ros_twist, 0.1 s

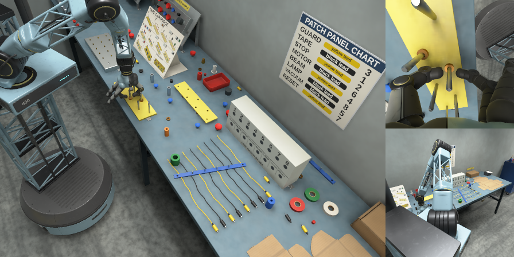R 279 444 27, -1 0 -100, -62 -78 0, 26, tips 0 -26 158, 30 123 159, 0 23 160, -30 123 159. Base. Camera 1233 -432 1228, -33 56 -76, 83 56 6

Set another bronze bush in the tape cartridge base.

twist: {linear: {x: 0.002, y: 0.000, z: 0.133}, angular: {x: 0.00, y: 0.00, z: 0.00}}
gripper: {position: 0.027}
thumb: {thumb_x: 0.000, thumb_y: 0.000, thumb_z: 0.000}
index: {index_x: 0.000, index_y: 0.000, index_z: 0.000}
middle: {middle_x: 0.000, middle_y: 0.000, middle_z: 0.000}
ring: {ring_x: 0.000, ring_y: 0.000, ring_z: 0.000}
cmd_vel: {linear: {x: 0.000, y: 0.000}, angular: {z: 0.00}}
